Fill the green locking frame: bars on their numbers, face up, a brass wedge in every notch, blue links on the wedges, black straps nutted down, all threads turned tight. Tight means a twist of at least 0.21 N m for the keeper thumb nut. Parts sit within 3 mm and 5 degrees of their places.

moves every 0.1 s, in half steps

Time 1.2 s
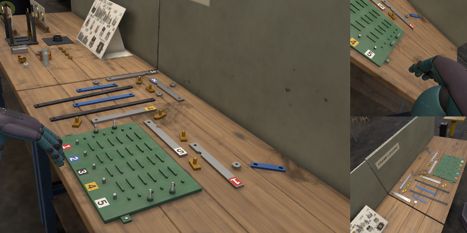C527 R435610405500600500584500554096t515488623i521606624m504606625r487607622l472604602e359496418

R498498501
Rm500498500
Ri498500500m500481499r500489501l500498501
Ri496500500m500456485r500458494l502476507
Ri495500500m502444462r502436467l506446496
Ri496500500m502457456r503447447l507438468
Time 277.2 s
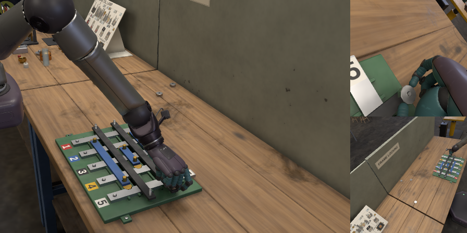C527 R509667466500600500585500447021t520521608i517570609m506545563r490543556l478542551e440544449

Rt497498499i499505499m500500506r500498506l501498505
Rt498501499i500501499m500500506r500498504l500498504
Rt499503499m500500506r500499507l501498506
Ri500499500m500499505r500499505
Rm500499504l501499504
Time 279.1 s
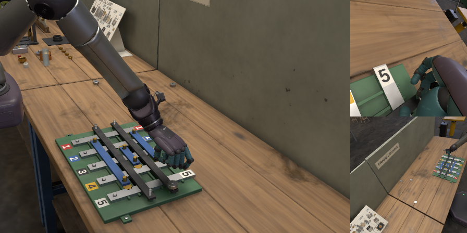C527 R508660483500600500591500459025t517519606i517574608m506544574r490540566l479539559e441539456

R483498652502466499500t499500500e531510554
R483498652500466500500e532514556
R484498651500466500500e534518559
R484498651500466500500e534518566
R484498651500466500500e532518570
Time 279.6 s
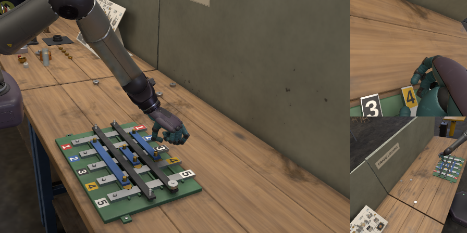C527 R506660515500600500598500483025t516519606i517574608m506544574r490540566l479539559e448541468

R483500652502466499500e529520574
R483500652502466499500e528522575
R483498652502468499500e525524579
R484498651500468500500e524526580
R484498651500466500500e520528582
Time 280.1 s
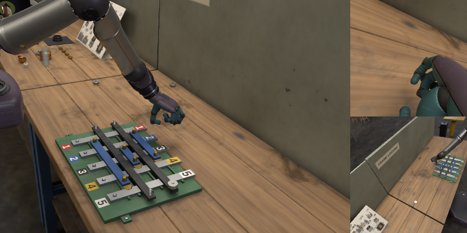C527 R503660547500600500600500507025t516519606i517574608m506544574r490540566l479539559e454545484

R484498651500466500500e518530582
R483498652502466499500e514534584
R484498651502466499500e510536584
R483498650502466499500e507540587
R484498651502466499500e504542586
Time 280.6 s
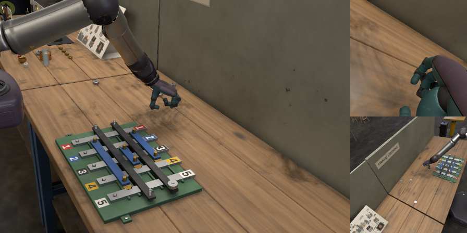C527 R501660579500600500595500531025t516519606i517574608m506544574r490540566l479539559e457552501

R484498651502466499500e500546588
R484498651502468499500e498552588
R483498650500468500500e493558588
R483498650500466500500
R485500649502466499500
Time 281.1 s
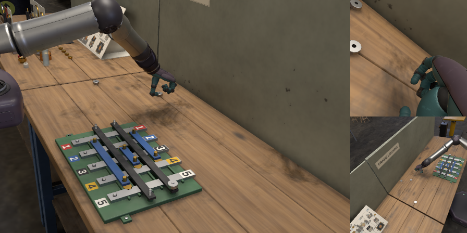C527 R498660611500600499585501553025t516519606i517574608m506544574r490540566l479539559e456563520

R486506646502468499500
R487516633502470499500
R487526616502474499500
R492530582502480499500
R495526554502488499500
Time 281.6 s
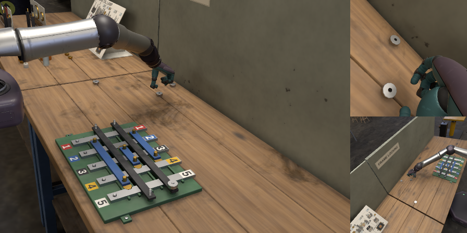C527 R495664638500600499572501569025t516519606i517574608m506544574r490540566l479539559e451580538

R498514525
hold
R500500500
hold
hold
hold
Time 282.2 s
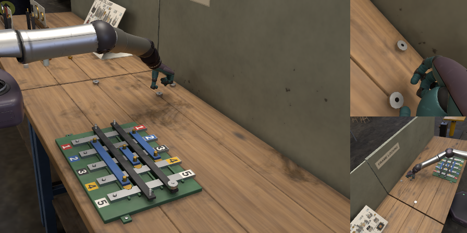C527 R495666642500600500571500571025t516519606i517574608m506544574r490540566l479539559e449584541

hold
hold
R499496496
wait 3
R498510497
R496522498502498499500
R495540496
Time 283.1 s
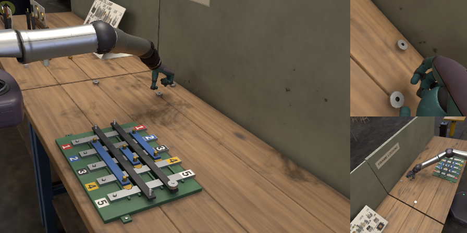C527 R495667641500600500570500571025t516519606i517574608m506544574r490540566l479539559e449585541

R496548498
R496546498
R496534498
R498516497
R499506496
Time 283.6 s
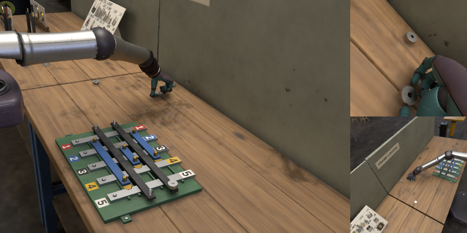C527 R495675642500600500570500571025t516519606i517574608m506544574r490540566l479539559e448590543

hold
Rt501504500i501495500
hold
Ri500495500
Rt500502500i500495500
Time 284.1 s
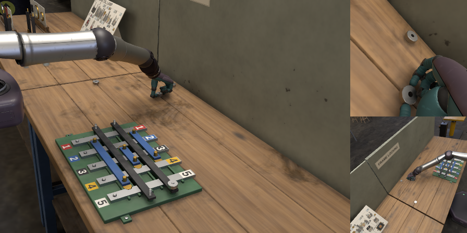C527 R495676641500600500570499571019t517523606i517569608m506544574r490540566l479539559e448590543

Rt500503500i500495500
Ri500495500
Ri500495500
Rt500500499i500498499
Rt500503499i501496498m500500498r500500498l500501498
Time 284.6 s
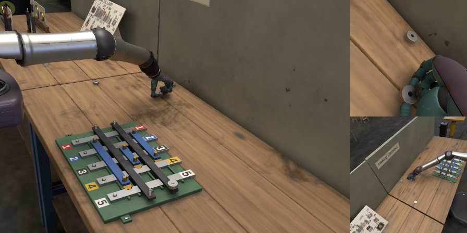C527 R495676641501600500570499571015t517524606i517565608m506544574r490540566l479539559e448590543

Rt500505498i501495497m500500497r500500497l501500497
Rm500500497
Rt500506498i501493497m500500497r500500497l501500498
Ri501492497m500500497r500500497l500500498
Rm500500497l500500498
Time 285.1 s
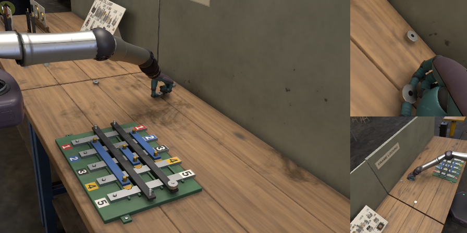C527 R495676641500600500570499571013t517526606i517565608m506544569r490540561l479539555e448590543

Rm500500497r500500497l500500498
hold
Rm500500497r500501497l500501498
R499496498
R498490497m500500497l500501498
R495480492500498500500m500501498r500501498l500501499
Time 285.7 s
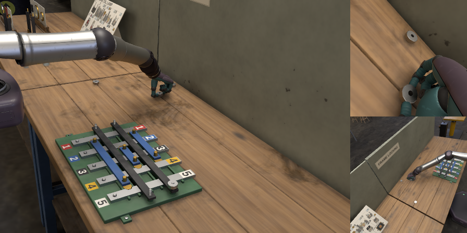C527 R495676641500600500570499571013t517527607i517565608m506544565r490541558l479540552e448590543

R489466479500496500500
R477450458500492500500
R465434432500486500500m500501499r499502499l500501499
R449428404500480500500
R435432375500476500500
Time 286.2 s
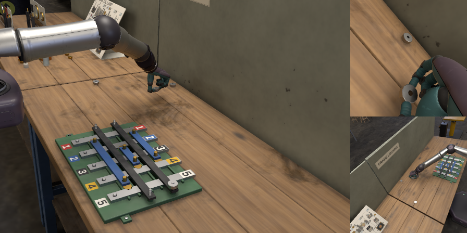C527 R490666633501600501565499576014t517527607i517565608m506545563r490543556l478542551e454576531

R423450357498472501500
R419468347499470503500e522412366
R420486349499468503500e514432371
R425494353499468503500e507448376
R431498361498468501500e500456387
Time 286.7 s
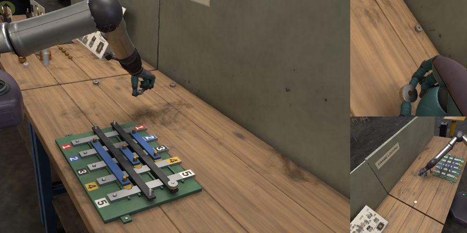C527 R476659606501600501550499587014t517527607i517565608m506546563r490543556l478542551e458557505

R438500369498468501500e494460396
R446500378498466501500e487458411
R453500385499466503500
R459500393499466503500
R463502400499468503500
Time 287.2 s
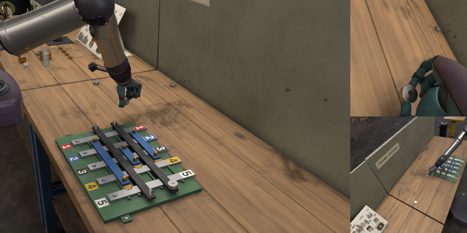C527 R463659578501600500526500597014t517527607i517565608m506546563r490543556l478542551e455547486

R471502409500470500500e439396552
R478500416500470500500e444412556
R481502424500472500500e461446535
R482510433498474501500e480472518
R488514448498480501500e493492504
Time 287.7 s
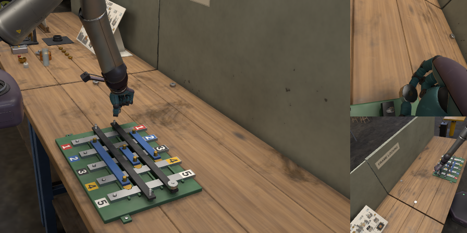C527 R459660561501600501505499600014t517527607i517565608m506546563r490543556l478542551e445531493

R491516465e503504501
R493512478500492500500e504506499
Re503504501
R497504495500498500500
hold
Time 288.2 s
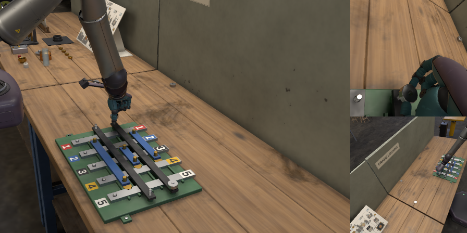C527 R457662557500600500499500600014t517527607i517565608m506546563r490543556l478542551e446532492

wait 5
R498500501
hold
hold
hold
R497500499
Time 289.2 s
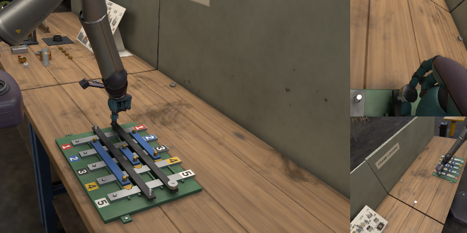C527 R458663557500600500499500600014t517527607i517565608m506546563r490543556l478542551e446532493

R497504499
R497510499
R499514498
R499516498
R499516498
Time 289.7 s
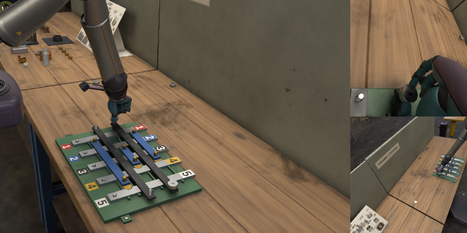C527 R457665557500600500499500600014t517527607i517565608m506546563r490543556l478542551e448535492

hold
hold
hold
hold
R494500499t500502499i500496499
R492500496t500501500i500499500
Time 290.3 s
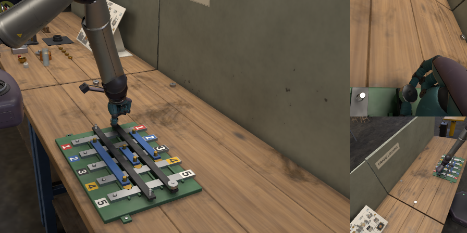C527 R457666557500600500499500600014t517527607i517566609m506546563r490543556l478542551e449537491

R491498497t500498500i500502500
Rt500495500i500504499
R494498499t499490500i499510499m500499503r500499502l500499501
Rt497482509i498518507m500498507r501496503l501498505
Rt498488507i498513506m500498507r500499505l500499504
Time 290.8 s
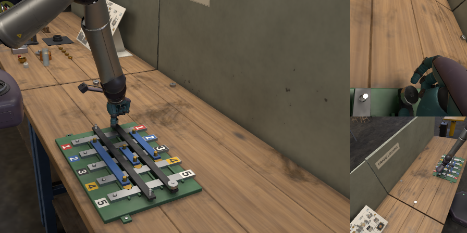C527 R456666557500600500499500600034t515513612i516580612m506544567r490541558l478540553e449537490

Rt499493505i499507505m500499507r500499504l501498504
Rt499500501m500500505r500501505l501499504
R498498494m500500504r500499505l501499504
R499498477t501500500r500499504l500500503
R501498458r500500502
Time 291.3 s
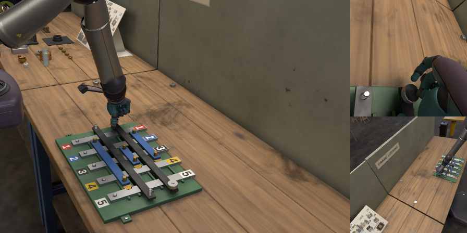C527 R456666555500600500499500600038t515510614i515584615m506543574r490540565l479539559e449537489

R517500453r500500501l500500501
R531500456r500500501
R534500456
R518500450i500493500
R490500452i501492500
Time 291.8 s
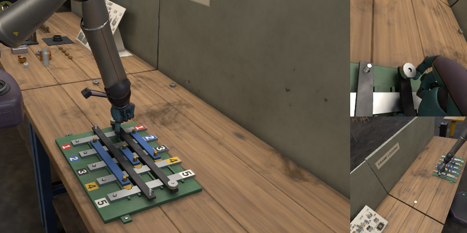C527 R461666546500600500499500600040t515510614i514587615m506543574r490540566l478539560e448535487

R465500461i502491500e493496464
R446500483i502492500
R438500507
R447502532
R473504546i501505501
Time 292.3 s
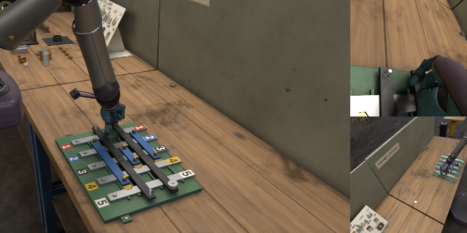C527 R452666544500600501500499600034t515510614i516574614m506543574r490540566l478539560e447535478

R505504547i500508501
R532504539i499509501
R550502518i498509501
R561500494i498509501
R553500468i496503500
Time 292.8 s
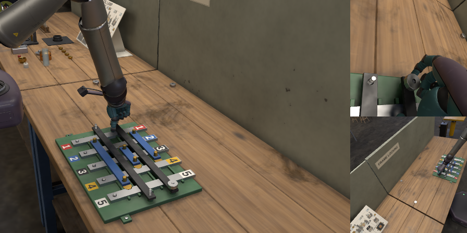C527 R459666550500600500498500600043t516510614i516592616m506543574r490540566l478539560e448535487

R526500452i498495499
R490500452i498492499e495494474
R464498464i500491499
R447498485i501492500
R438500507i501492500
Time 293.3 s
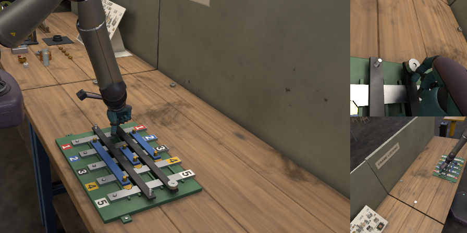C527 R458666542500600501501499600037t516510614i515580614m506543574r490540566l478539560e446534482

R446504531
R470506546
R505506547i499505501
R531506540i499509502
R551504519i498511502
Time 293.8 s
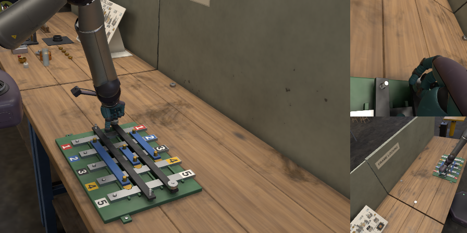C527 R453666550500600501497499600036t515510614i518578614m506543574r490540566l478539560e448536483

R563502494i497511502
R556502468i496505501
R529502453i497496500
R491500453i499493500e494494476
R464498464i500493499e494496466
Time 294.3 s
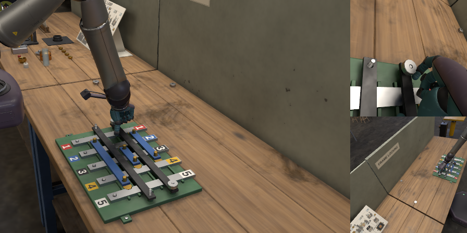C527 R461666544501600500499500600042t516510614i513590616m506543574r490540566l478539560e447534486

R447498485i501493499
R437500506i502489499
R437500527i503484499
R444500542i503481498
R461500550i504480497
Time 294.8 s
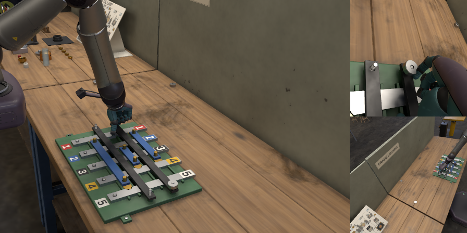C527 R459666545502600499507500600041t516510614i513589616m506543574r490540566l478539560e447536477

R479502548i504481497
R495502529i503487497
R505502508
R504502481i502496498
R498500463i502498499
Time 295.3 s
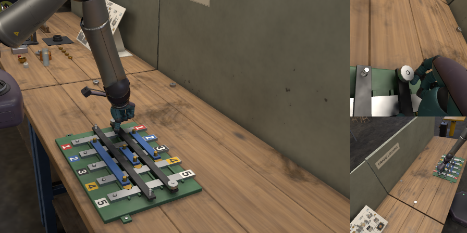C527 R461666548500600500501500600035t515510614i515577613m506543574r490540566l478539560e447535487

R480500458i502500500e494494487
R461500466i502500501
R445502486i502502501
R441504508i502503502
R453504531i501506502
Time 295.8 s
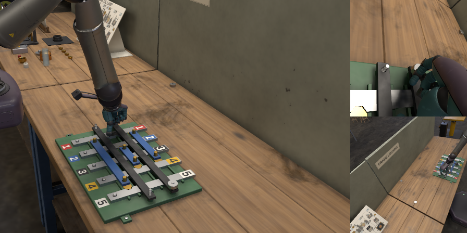C527 R454666543500600501500499600034t515510614i517574613m506543574r490540566l478539560e446534480

R476506547i501509503
R506504549i500510502
R531504540i499509501
R549502516i499508500
R558500493i496507500
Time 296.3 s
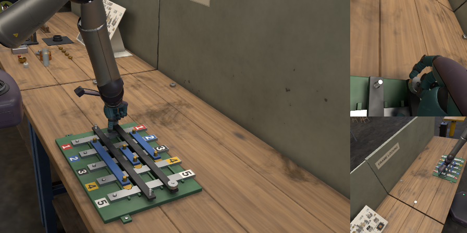C527 R456667551500600501498499600042t516510614i519590616m506543574r490540566l478539560e448536486

R548500471
R524498456i496494500
R491498453i498491500e494492476
R466498463i500490500e494496466
R449500484i501490500e499502465
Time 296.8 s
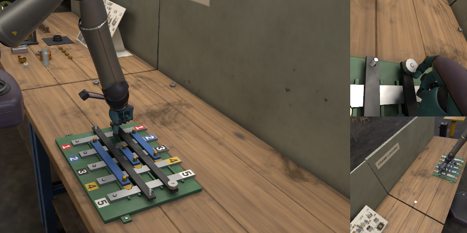C527 R460666543501600500501500600044t516510614i512594616m506543574r490540566l478539560e447534485

R437502506i502487499
R437502524i503483499
R443502540i504480498
R461502547i504479497
R477504549t500504495i503487500
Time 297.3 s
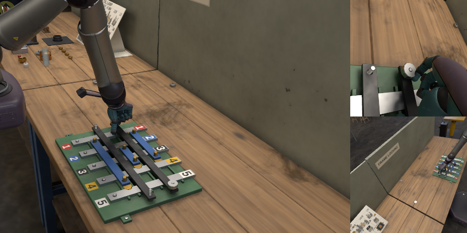C527 R460666546501600500507500600038t516510614i514583615m506543574r490540566l478539560e448536478

R479506552t500505493i502497501
R476508551t501510493i501503502
R479510545t500500502i502496498
R500508536t500503502i502490495m500500498r500500498l501500498
R503506527t500506500i502485492m500500497r500500497l501500497
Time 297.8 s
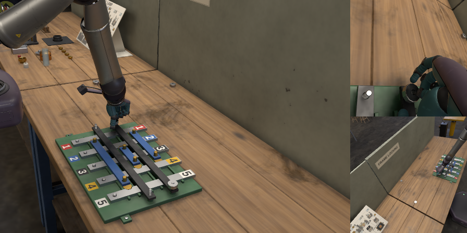C527 R456668556500600500499500600029t516516610i516578613m506543573r490540565l479539559e449537490

Rt500501496i500499494m500500501r500500501l500500501
Rt499495501i500501496m500500502r500500502l500500502
Rt498495501i500499498l500500502
R500498500t499502501i501491497m500500499r500501499l500500499
Rt500509498i502488496m500500497r500500497l501500497
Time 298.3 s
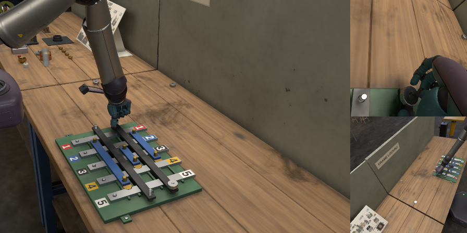C527 R457668557500600500499500600028t515515610i517572607m506543574r490540566l479539560e450538491

Rt501512498i502489496
Rm500500497r500500497l501501497
R498498497t500504500i500497500m500500498l500500498
R497492495t500500499i499502501m500500499r500501500l501500500
R496488493t499494500i498510502m500500503r500500502l500500502
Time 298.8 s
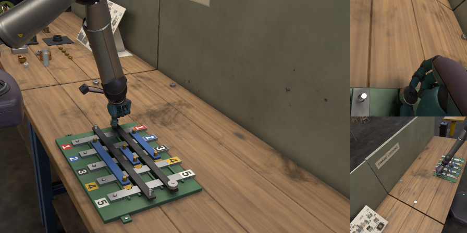C527 R457667557500600500499500600016t516524608i518566606m506543570r490541563l479539556e450537491

R496490493t499488505i498515507m500500504l500500502
Rt498488506i497516509r500500502l500500502
R496498498t499492504r500500502l500500502
Rt500496502
hold
R498498494
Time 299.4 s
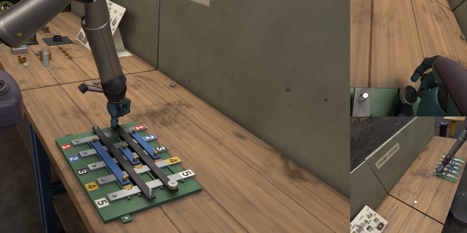C527 R456666557500600500499500600038t514510614i514583615m506543574r490540566l479539559e449536491

R500498474
R505500456e493490486
R520500451
R533500455
R530500454i501496500
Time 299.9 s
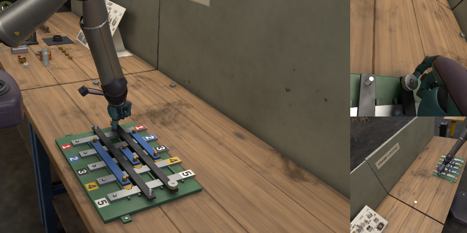C527 R459666550500600500499500600041t515510614i514589615m506543574r490540566l479539559e448534489

R511500452i501493500
R484500453i502492500
R461500466i502492499
R446500487i502494499
R441502512
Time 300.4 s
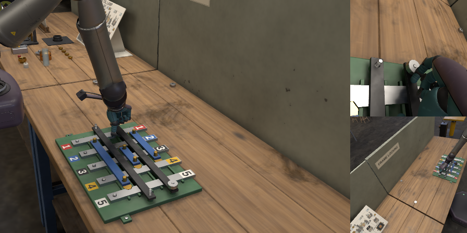C527 R457666542500600501500499600036t515510614i515579614m506543574r490540566l479539559e446534483

R457502533e509514496
R482504545i501504501
R510504544i500506502
R529504541t501505493i500502494
R534506540i498502494
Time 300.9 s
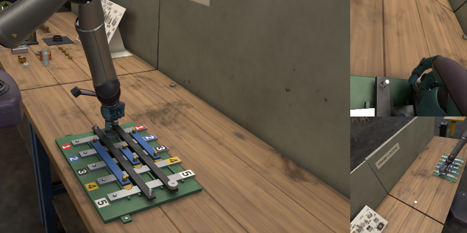C527 R453666549500600501498499600033t515511613i519576613m506543574r490540566l479539559e448535485

R531506540t502509493
R528502539t501504497i497499498
R514504532t501504499i498500500
Rt500501499i500499499
Rt500505499i501495498m500500498r500500498l500500499
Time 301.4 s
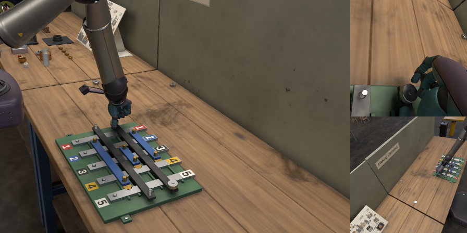C527 R457668557500600500498500600026t517519606i516578608m506543574r490540566l479539559e449537492

Rt500502500i501496499m500500501r499500500l500500501
R498498501t500500501i500498500m500500501l500500501
Rt500504499i500496499m500500499r500500499l500500499
Rt500498500i500500501m500501500r500500501l501500500
Rt500502499i500496499m500500499r500500499l500500499
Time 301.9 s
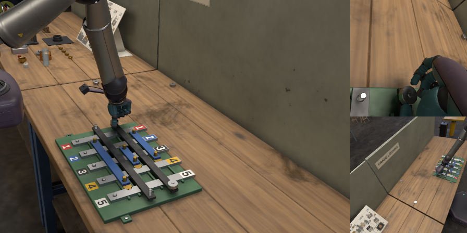C527 R457667557500600500499500600021t516522606i517572607m506544573r490540566l479539559e450537492

Rt501500501i500499501m500500501r500500501l500500501
Rt501504501i501496501
Ri501496501m500500501
Rt500499500i501495500
Ri500495500
Ri500495500
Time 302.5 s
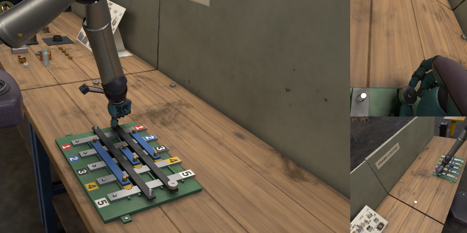C527 R457667557500600500499500600017t517523607i518566608m506544574r490540566l478539560e449537492

Rt500501500i500499500
Rt500509497i501493496m500500498r500500498l501500498
Rt501516495i502487493m500500497r500500497
Rt502519493i503484491m500500497l501500497
Rt502517493m500500497r500500497l501500497
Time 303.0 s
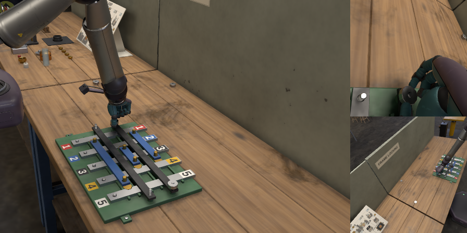C527 R457667557500600500499500600014t517525607i517565608m506544571r490540563l479539557e449537492

R499500498500508500500t502519492i504481490m500500497r500500497
R497504499500520500500m500500497l500500498e525560395
R492504498499532503500m500500497r500500497l500500498e536630311
R496502498501538502500
R498500497500540500500t502519492i504481490m500500497r500501497l500501498
